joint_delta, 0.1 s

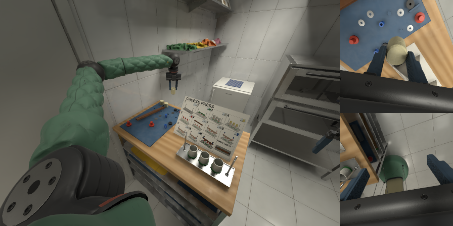R joints 92 53 -81 118 -84 99 -114, 670 -213 1200, 0 0 -100, 0 -100 0, 110. L joints 112 69 -110 89 -83 91 65, 782 616 1189, 0 0 -100, 72 -69 0, 38. Torso joints 763. Base. Head 42 34. Camera 129 62 1540, 61 55 -57, 67 -74 0

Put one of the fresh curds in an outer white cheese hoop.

R500501500500500500500500 L511516486571502490554499 B500500500
